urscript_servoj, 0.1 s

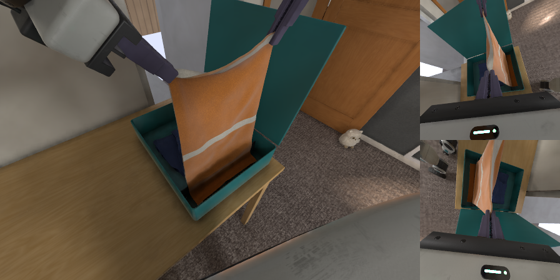R joints 145 53 -122 85 124 -88 -81, 498 -309 1200, 24 22 -94, 91 29 30, 3. L joints 121 29 -82 114 98 -67 15, 417 -51 1203, 42 -51 -75, -90 -30 -31, 4. Torso joints 369. Base. Head -20 49. Camera 144 -27 1336, 62 -23 -75, -34 -94 0
servoj([2.5246, 0.9337, -2.1316, 1.4883, 2.1617, -1.5366, -1.4197]) # right
rq_move(248) # right
servoj([2.1122, 0.5084, -1.4328, 1.9897, 1.7025, -1.1660, 0.2630]) # left
rq_move(248) # left
set_torso([0.369])
set_base([0.000, 0.000, 0.0000])
set_head([-0.3498, 0.8487])

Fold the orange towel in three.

servoj([2.4916, 0.9008, -2.1435, 1.5044, 2.1166, -1.4819, -1.3875]) # right
servoj([2.0892, 0.5121, -1.4732, 1.9791, 1.6732, -1.1465, 0.2382]) # left
rq_move(247) # left
set_base([0.000, 0.000, 0.0004])
